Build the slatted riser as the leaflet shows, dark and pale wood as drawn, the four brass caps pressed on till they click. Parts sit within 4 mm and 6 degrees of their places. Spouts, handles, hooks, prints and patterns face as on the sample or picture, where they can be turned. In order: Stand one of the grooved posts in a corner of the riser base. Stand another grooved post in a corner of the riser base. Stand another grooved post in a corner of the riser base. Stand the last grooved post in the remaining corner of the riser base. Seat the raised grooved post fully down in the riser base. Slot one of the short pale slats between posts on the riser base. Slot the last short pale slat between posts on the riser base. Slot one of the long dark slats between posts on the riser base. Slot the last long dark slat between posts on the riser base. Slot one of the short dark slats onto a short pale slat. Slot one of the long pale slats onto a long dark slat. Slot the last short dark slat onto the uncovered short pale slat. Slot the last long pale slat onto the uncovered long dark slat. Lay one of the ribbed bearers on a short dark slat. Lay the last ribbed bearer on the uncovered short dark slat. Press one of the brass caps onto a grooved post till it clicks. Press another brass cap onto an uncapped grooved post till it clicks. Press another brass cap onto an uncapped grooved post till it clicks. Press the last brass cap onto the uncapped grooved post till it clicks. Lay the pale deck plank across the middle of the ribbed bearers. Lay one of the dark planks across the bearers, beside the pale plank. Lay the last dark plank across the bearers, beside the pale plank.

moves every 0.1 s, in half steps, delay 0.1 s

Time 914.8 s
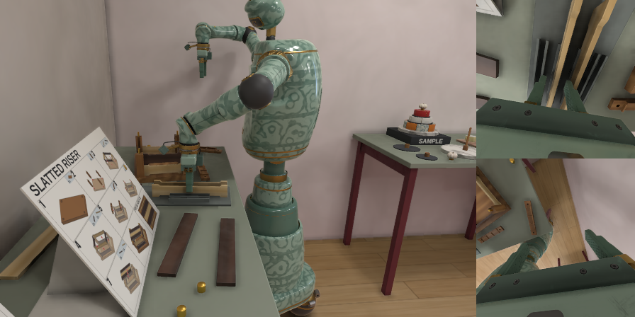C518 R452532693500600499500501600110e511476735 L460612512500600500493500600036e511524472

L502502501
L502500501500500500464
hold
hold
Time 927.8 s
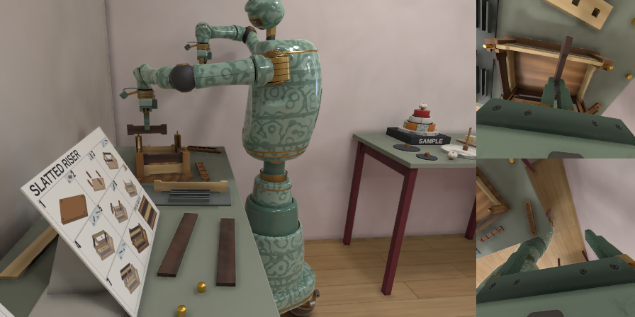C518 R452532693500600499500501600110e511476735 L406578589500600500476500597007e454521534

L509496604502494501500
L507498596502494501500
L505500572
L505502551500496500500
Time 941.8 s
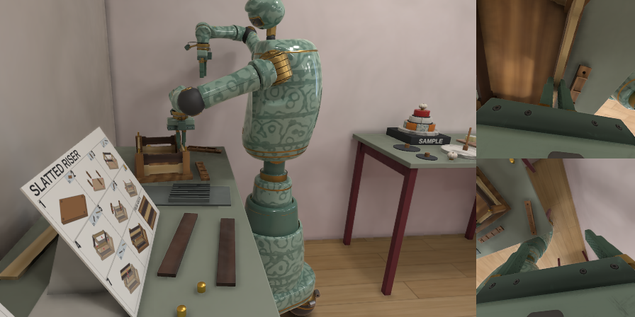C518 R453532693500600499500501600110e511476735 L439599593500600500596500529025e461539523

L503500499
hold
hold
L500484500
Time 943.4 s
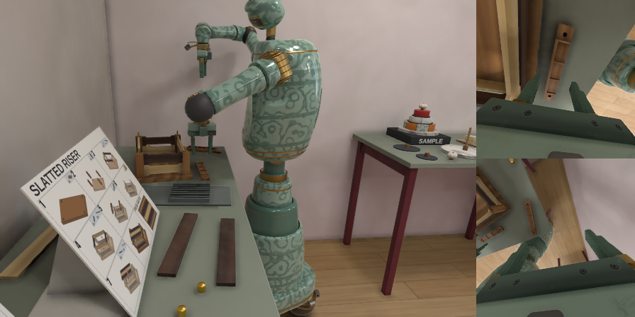C518 R452532693500600499500501600110e511476735 L463601580500600500597500525057e470541507

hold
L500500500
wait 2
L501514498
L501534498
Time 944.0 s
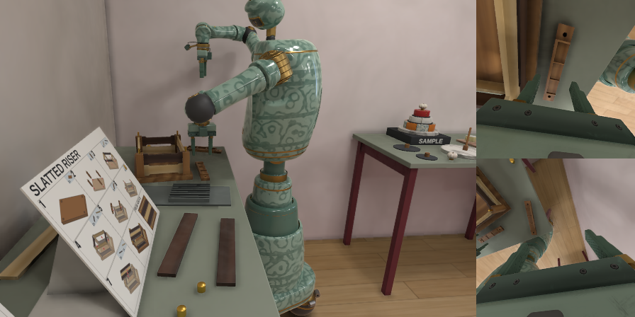C518 R452532693500600499500501600110e511476735 L463602580500600500597500525057e470542507

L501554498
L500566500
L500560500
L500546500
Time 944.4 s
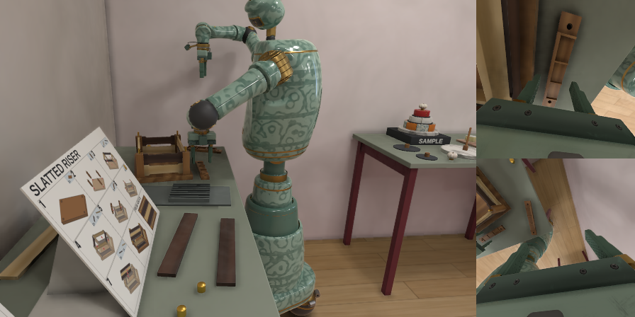C518 R452532693500600499500501600110e511476735 L463613580500600500597500525057e473548508

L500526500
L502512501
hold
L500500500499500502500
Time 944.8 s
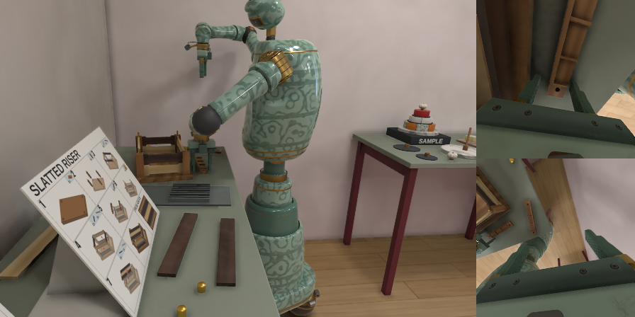C518 R452532693500600499500501600110e511476735 L463619580500600500597500525057e475552509

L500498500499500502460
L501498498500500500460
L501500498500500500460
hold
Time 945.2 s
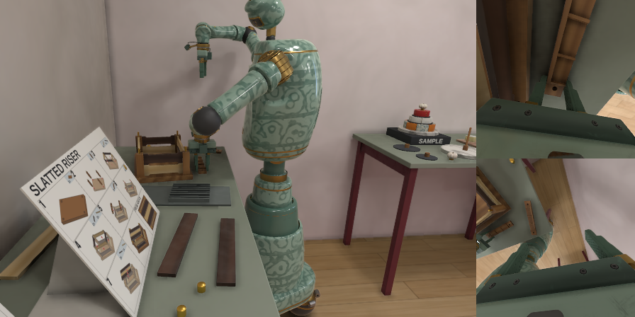C518 R452532693500600499500501600110e511476735 L463619580500600500597500525034e475552509

hold
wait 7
L500486500
L500466500
L500436500
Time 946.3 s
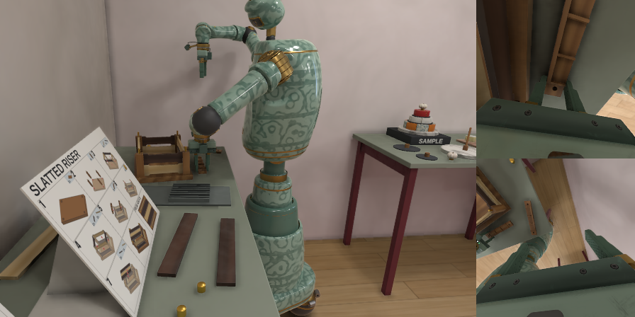C518 R452532693500600499500501600110e511476735 L463619579500600500597500525034e475551509

L500412500
L498396499500496500500
L498396496501490498500
L493422492501478498500
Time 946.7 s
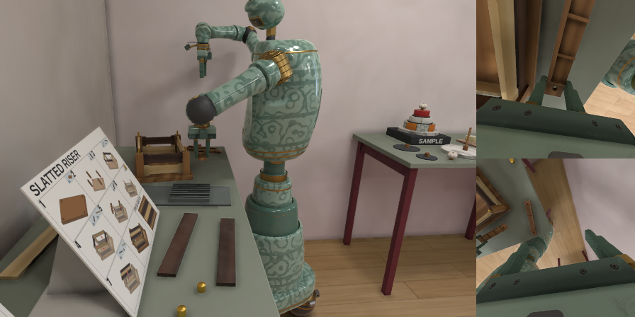C518 R452532693500600499500501600110e511476735 L463601579499600500597501526034e470541507

L489452487500468500500
L487474483500464500500
L487482483500462500500
L488486484500462500500
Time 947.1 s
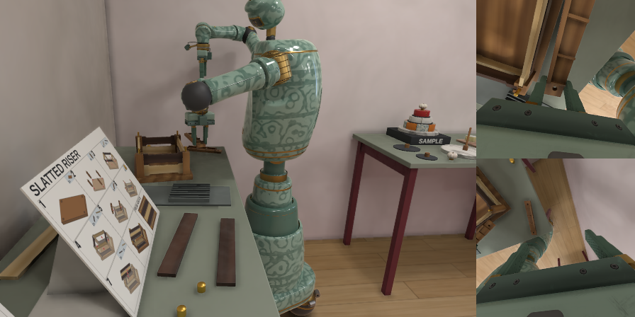C518 R452532693500600499500501600110e511476735 L461590577499600500589501546034e468532504

L488486484500460500500e508490486
L487488483502462501500
L487488483502462501500
L487488483500462500500
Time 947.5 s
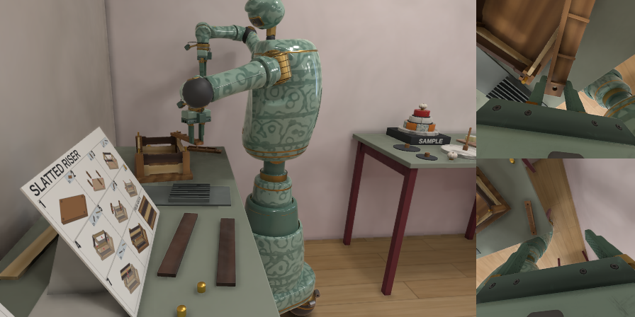C518 R452532693500600499500501600110e511476735 L458587573499600500572500569034e470529501

L488486484500462500500
L486486485500462500500
L487486483500464500500
L488486484500464500500
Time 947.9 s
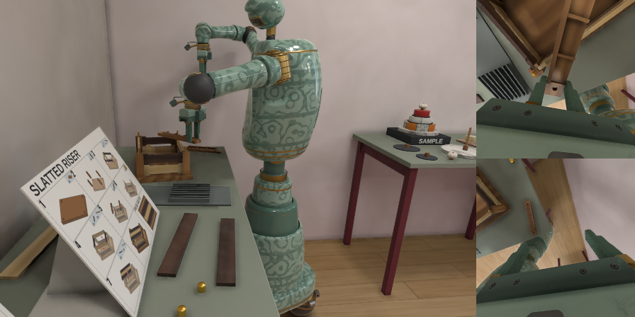C518 R452532693500600499500501600110e511476735 L455584570500600500549500587034e471525499

L488488484502462501500
L487488483502462501500
L487486483500462500500
L488486484500462500500
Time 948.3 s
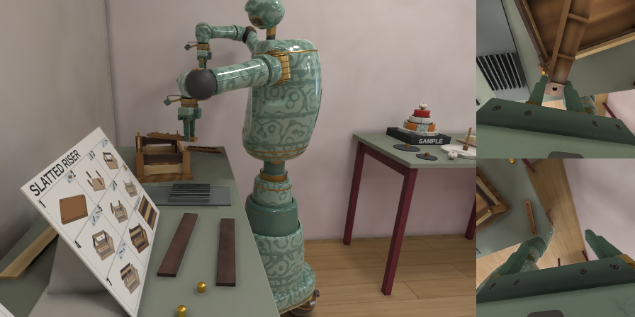C518 R452532693500600499500501600110e511476735 L452582566500600500523500597034e472522496

L487488483499462502500
L487488483500462500500
L488486484500464500500
L487490486500466500500
